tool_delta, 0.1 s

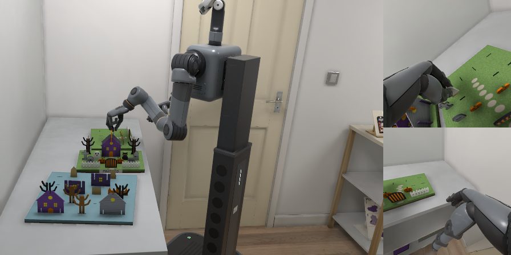R -139 687 2141, -19 85 -50, -86 10 50, 96, tips 17 -13 122, 29 106 123, 6 107 125, -18 107 121. L -343 667 1880, -6 100 -2, 98 6 20, 0, tips 17 -39 123, 24 -53 124, 6 -52 124, -13 -42 57. Base. Camera 764, 3 32 95, 100 -9 0

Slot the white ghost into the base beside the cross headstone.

R501500501500500500500t500500500 L505506522500500499500t504474488i499515493m500512494r500500500 B500500500
